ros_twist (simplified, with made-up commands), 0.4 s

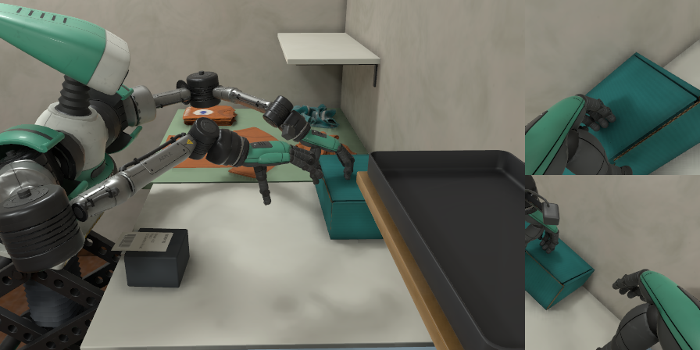R 575 -110 1002, 43 17 -88, 83 30 47, 96, tips 15 -10 124, 21 104 125, 4 104 126, -13 105 122, -28 102 104. L 685 147 909, 20 1 -98, -98 -2 -20, 65, tips 15 -6 124, 21 -87 125, 4 -86 125, -12 -88 122, -28 -88 110. Base. Camera 566 -1029 1418, -5 92 -40, 100 5 0

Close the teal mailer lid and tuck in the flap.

right_twist: {linear: {x: 0.000, y: 0.000, z: 0.000}, angular: {x: 0.00, y: 0.00, z: 0.00}}
right_gripper: {position: 0.096}
right_thumb: {thumb_x: 0.000, thumb_y: 0.000, thumb_z: 0.000}
right_index: {index_x: 0.000, index_y: 0.000, index_z: 0.000}
right_middle: {middle_x: 0.000, middle_y: 0.000, middle_z: 0.000}
right_ring: {ring_x: 0.000, ring_y: 0.000, ring_z: 0.000}
right_little: {little_x: 0.000, little_y: 0.000, little_z: 0.000}
left_twist: {linear: {x: -0.003, y: -0.001, z: -0.009}, angular: {x: 0.00, y: 0.02, z: 0.00}}
left_gripper: {position: 0.065}
left_thumb: {thumb_x: 0.000, thumb_y: 0.000, thumb_z: 0.000}
left_index: {index_x: 0.000, index_y: 0.000, index_z: 0.000}
left_middle: {middle_x: 0.000, middle_y: -0.006, middle_z: 0.002}
left_ring: {ring_x: 0.000, ring_y: 0.000, ring_z: 0.000}
left_little: {little_x: 0.000, little_y: 0.000, little_z: 0.000}
cmd_vel: {linear: {x: 0.000, y: 0.000}, angular: {z: 0.000}}
